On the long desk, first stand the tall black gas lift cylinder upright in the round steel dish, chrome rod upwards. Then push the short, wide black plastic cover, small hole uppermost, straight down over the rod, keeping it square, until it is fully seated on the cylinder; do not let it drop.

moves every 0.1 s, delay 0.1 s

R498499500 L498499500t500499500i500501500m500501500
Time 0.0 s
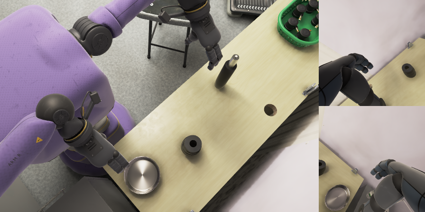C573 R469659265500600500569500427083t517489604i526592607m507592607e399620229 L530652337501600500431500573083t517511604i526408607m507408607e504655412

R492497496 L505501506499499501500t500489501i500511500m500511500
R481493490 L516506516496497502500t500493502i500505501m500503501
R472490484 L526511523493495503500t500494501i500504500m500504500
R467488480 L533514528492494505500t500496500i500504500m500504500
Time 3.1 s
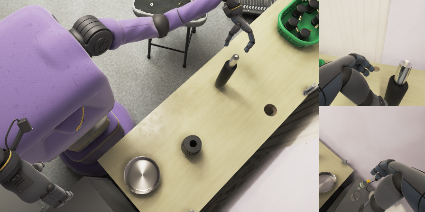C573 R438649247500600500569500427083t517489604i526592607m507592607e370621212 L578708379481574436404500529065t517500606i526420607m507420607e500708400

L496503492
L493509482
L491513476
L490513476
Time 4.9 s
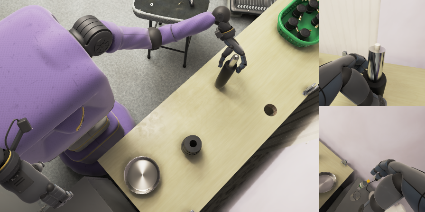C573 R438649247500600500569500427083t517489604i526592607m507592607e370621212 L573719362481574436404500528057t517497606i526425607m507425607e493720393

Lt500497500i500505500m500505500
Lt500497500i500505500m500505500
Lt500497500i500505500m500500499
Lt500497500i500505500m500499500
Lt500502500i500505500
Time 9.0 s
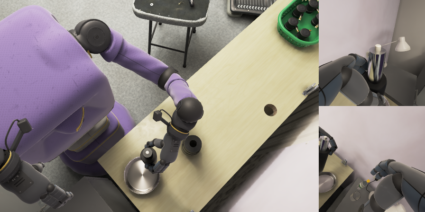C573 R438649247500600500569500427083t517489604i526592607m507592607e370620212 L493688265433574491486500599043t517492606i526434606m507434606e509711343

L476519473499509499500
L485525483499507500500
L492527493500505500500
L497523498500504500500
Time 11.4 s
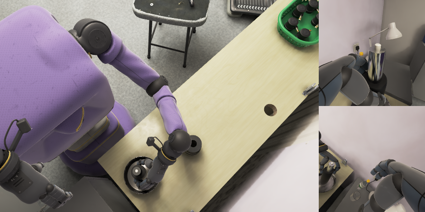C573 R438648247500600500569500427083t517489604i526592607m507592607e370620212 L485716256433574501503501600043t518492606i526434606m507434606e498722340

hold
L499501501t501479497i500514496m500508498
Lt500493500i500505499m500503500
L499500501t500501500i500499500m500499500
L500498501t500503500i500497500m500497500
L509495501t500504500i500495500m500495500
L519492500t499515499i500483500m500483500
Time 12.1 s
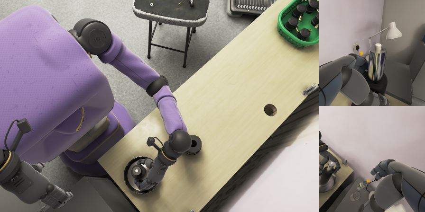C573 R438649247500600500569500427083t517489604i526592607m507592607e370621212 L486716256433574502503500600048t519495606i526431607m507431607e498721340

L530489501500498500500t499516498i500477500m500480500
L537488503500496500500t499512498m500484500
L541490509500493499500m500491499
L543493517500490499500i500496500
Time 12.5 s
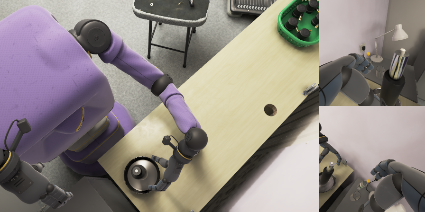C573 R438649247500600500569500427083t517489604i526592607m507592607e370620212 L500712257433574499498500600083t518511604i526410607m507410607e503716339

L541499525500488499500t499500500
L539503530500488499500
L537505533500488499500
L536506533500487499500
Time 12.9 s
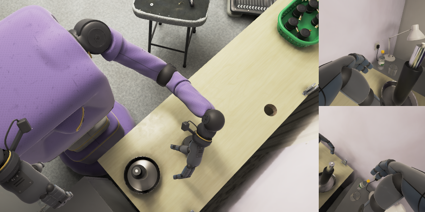C573 R438649247500600500569500427083t517489604i526592607m507592607e370620212 L518713268435575487481500598083t517511604i526408607m507408607e507714349

L536507532500488499500
L534508530501489499500
L530512527501492499500
L526515523500494499500
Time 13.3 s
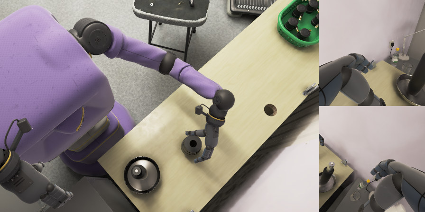C573 R438649247500600500569500427083t517489604i526592607m507592607e370620212 L534717281440576477464500593083t517511604i526408607m507408607e508714362

L518519517
L510520511
L504513505
hold
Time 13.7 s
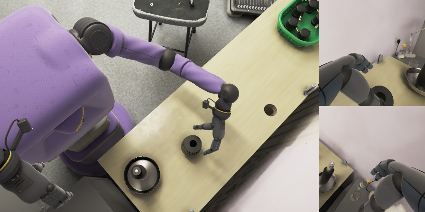C573 R438649247500600500569500427083t517489604i526592607m507592607e370620212 L542725288441576474460500592083t517511604i526408607m507408607e507715367

hold
hold
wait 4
L495512499
L491525498
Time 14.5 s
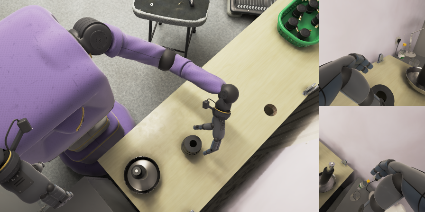C573 R438649247500600500569500427083t517489604i526592607m507592607e370620212 L542726288441577474460500592083t517511604i526408607m507408607e507715367

L490529498
L491526499
L492522499
L494517499
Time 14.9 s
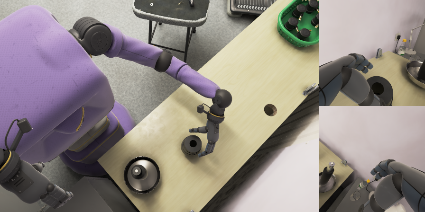C573 R438649247500600500569500427083t517489604i526592607m507592607e370620212 L539738287441576474460500592083t517511604i526408607m507408607e503720367

L496509500
hold
hold
hold
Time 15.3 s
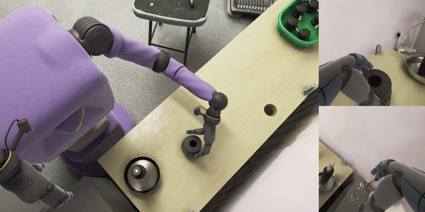C573 R438649247500600500569500427083t517489604i526592607m507592607e370620212 L537743287441576474460500592083t517511604i526408607m507408607e501722368

hold
L499498500t500495501i500505500m500505500
hold
Lt500496501i500505500m500505500
Lt500493501i500505500m500505500
Li500505500m500505500
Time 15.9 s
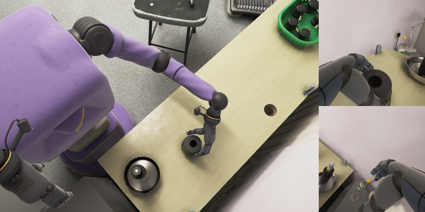C573 R438649247500600500569500427083t517489604i526592607m507592607e370620212 L537743287441577474460500592077t517506605i526414607m507414607e501722368

Lt500495500i500505500m500505500
Lt500502500i500505500m500505500
Lt500502500i500505500m500499500
Li500505500m500499500
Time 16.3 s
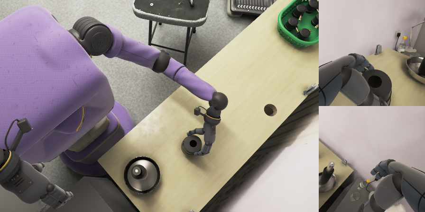C573 R438649247500600500569500427083t517489604i526592607m507592607e370620212 L537743287441577474460500592070t517504606i526419606m507419606e501722368

Li500505500
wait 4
Li500501500
Lt500489502i500507500m500504500
Lt500479502i500514499m500508500
Lt501471500i500520498m500511500
L499496500i500520498m500511500
L499485500m500512500
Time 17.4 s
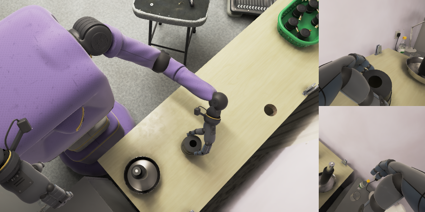C573 R438649247500600500569500427083t517489604i526592607m507592607e370620212 L537743287441577474460500592066t518501606i526420606m507420606e501722368

L498470499t500474500i500521498
L496457498i500520498
L493450497
L491446495
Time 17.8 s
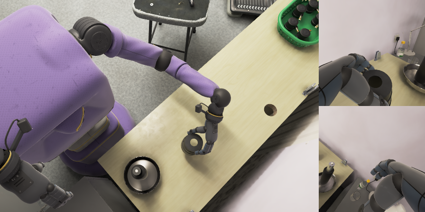C573 R438649247500600500569500427083t517489604i526592607m507592607e370620212 L536729286441577474460500592066t518502606i526420607m507420607e504719368

L489446494
L489445494
L489445493
L488445493t499473500
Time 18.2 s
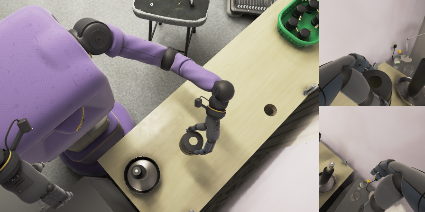C573 R438649247500600500569500427083t517489604i526592607m507592607e370620212 L532705283441577475460500592066t518502606i526420607m507420607e509712366

L487445492
L484447490
L479449488
L474455485
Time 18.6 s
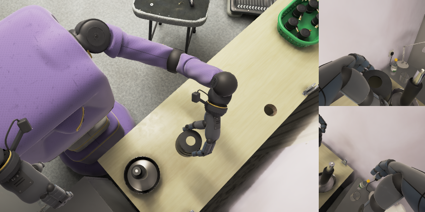C573 R438649247500600500569500427083t517489604i526592607m507592607e370620212 L526683279441577475460500592066t518502606i526420607m507420607e516703358

L470462482
L468472480
L468481480
L471489483
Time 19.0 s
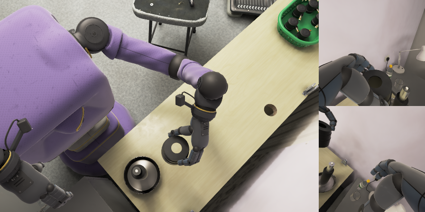C573 R438649247500600500569500427083t517489604i526592607m507592607e370620212 L513668271441577475460500592066t518502606i526420607m507420607e518695348

L475494486
L485496492t498473500
hold
hold
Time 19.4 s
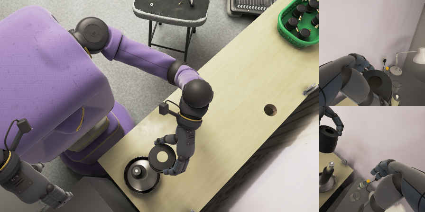C573 R438649247500600500569500427083t517489604i526592607m507592607e370620212 L505666266441576475460500592066t517502606i526420607m507420607e517694342

L499499501
hold
hold
L499499501
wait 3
L486499495
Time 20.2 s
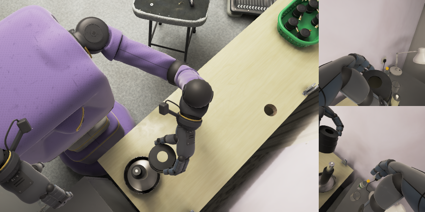C573 R438649247500600500569500427083t517489604i526592607m507592607e370620212 L505666266441576474461500592066t516502606i526420607m507420607e517694342

L472499490
L463500486
L462504485e491507481
L468517488e489516488
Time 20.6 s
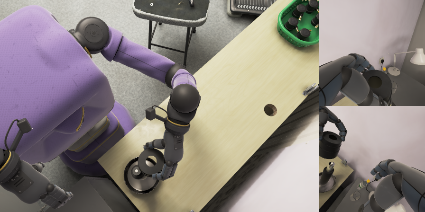C573 R438649247500600500569500427083t517489604i526592607m507592607e370620212 L496667262441576474460500592066t516502606i526420607m507420607e515695338

L478529492
L489535497
L496536500
L499533501
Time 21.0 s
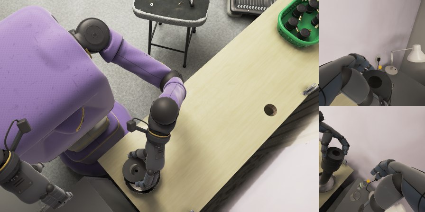C573 R438649247500600500569500427083t517489604i526592607m507592607e370621212 L486678257441576474460500592066t516502606i526420607m507420607e511704337

L499527501t500474500
L499521501
L499516501
L499508501
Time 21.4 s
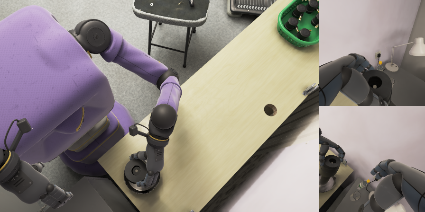C573 R438649247500600500569500427083t517489604i526592607m507592607e370621212 L486691257441576474460500592066t516502606i526420607m507420607e508712343

hold
hold
L499499500
L499501499
L499504500
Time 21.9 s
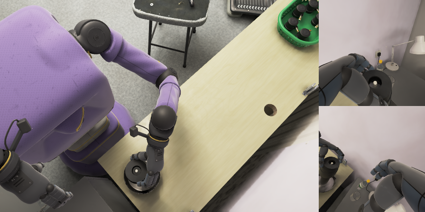C573 R438649247500600500569500427083t517489604i526592607m507592607e370621212 L486694257441576474460500592066t516502606i526421607m507420607e507713344

L499507501
L499511501
L499515501
L499518501
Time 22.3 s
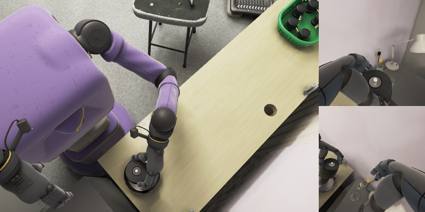C573 R438649247500600500569500427083t517489604i526592607m507592607e370621212 L486698257441576474460500592066t516502606i526421607m507420607e506715345

L499519501
L499518500
L499516500
L499514501
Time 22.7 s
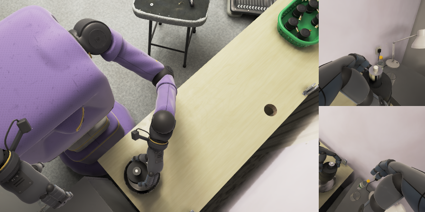C573 R438649247500600500569500427083t517489604i526592607m507592607e370621212 L486706257441576474460500592066t516502606i526421607m507420607e503719349

L499511501
L499508501
L499506501
L499504501
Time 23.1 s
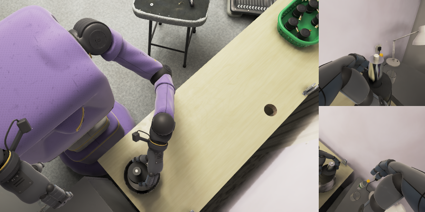C573 R438649247500600500569500427083t517489604i526592607m507592607e370621212 L486712257441576474460500592066t517502606i526421607m507420607e502721352

L499504501
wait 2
Lt499480501i500515499m500508500
L499502501t499493501i500505500m500503500
Lt500501500i500499500m500499500
L500500501t500503500i500497500m500497500
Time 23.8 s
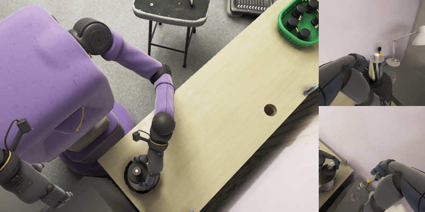C573 R438649247500600500569500427083t517489604i526592607m507592607e370621212 L486712257441576474460501592067t518503606i526420607m507420607e501722352

L506494504t499504499i500495500m500495500
L514486507t498506498i500489500m500488500
L522478510
L527473512i500494500m500494500
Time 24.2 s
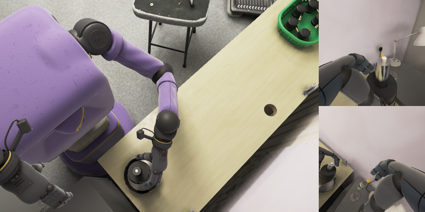C573 R438649247500600500569500427083t517489604i526592607m507592607e370621212 L490709259441576474460500592082t518508605i526411607m507411607e503720353

L527472513
L526474512
L523477511
L519481509
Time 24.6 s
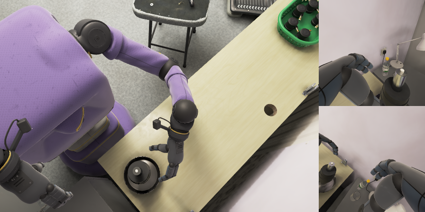C573 R438649247500600500569500427083t517489604i526592607m507592607e370621212 L502697264441576474460500592083t517511604i526408607m507408607e509713354

L510489505
hold
hold
hold
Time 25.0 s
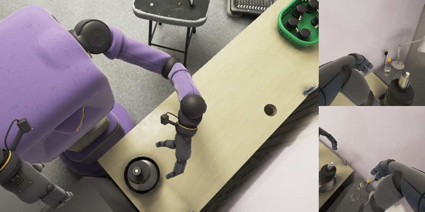C573 R438649247500600500569500427083t517489604i526592607m507592607e370621212 L506694266441576474460500592083t517511604i526408607m507408607e512709354

hold
hold
hold
hold
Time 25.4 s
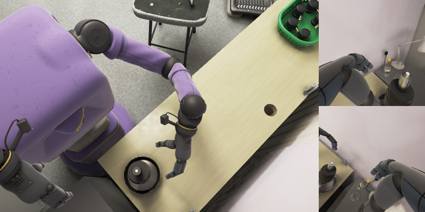C573 R438649247500600500569500427083t517489604i526592607m507592607e370621212 L506694266441576474460500592083t517511604i526408607m507408607e512709355

hold
hold
hold
hold
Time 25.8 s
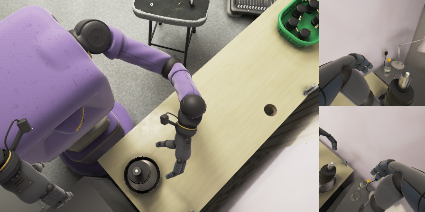C573 R438649247500600500569500427083t517489604i526592607m507592607e370621212 L506694266441576474460500592083t517511604i526408607m507408607e512709354

done
